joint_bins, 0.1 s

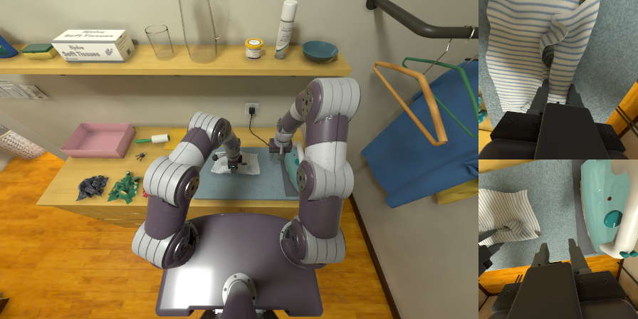R joints -1 43 -7 116 0 27 1, 450 -182 1062, 1 0 -100, 0 -100 0, 40. L joints -22 45 34 76 0 26 -69, 455 32 943, 0 0 -100, -100 1 0, 36. Torso joints 863. Base. Head 0 57. Camera 14 -1 1725, 54 0 -84, 0 -100 0

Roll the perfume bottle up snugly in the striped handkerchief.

128 128 128 128 128 128 128 109 128 128 128 129 130 131 126 71 128 128 128 128 128 128
